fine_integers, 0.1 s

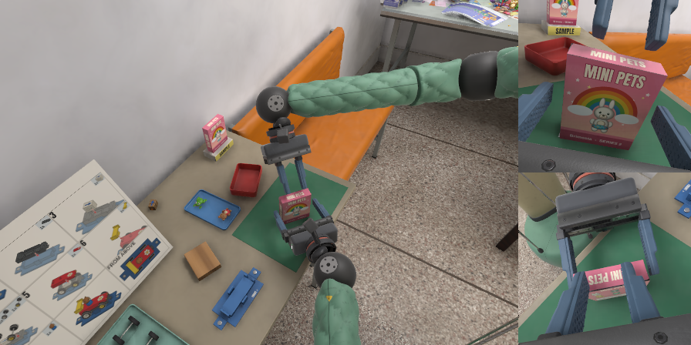R 666 41 127, -62 27 -74, 40 92 0, 33. L 646 54 57, 90 -39 -20, -40 -92 -1, 99. Base. Camera 324 415 764, 52 -40 -75, -67 -74 -7
66622,4139,12718,-4925,-23585,-1944,3342,64646,5411,5742,22019,-4692,18056,9915,0,0,0

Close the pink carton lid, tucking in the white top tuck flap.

67846,3805,15286,-4925,-23593,-1934,5135,61681,6801,7619,21963,-4603,18049,10415,3,-4,-4
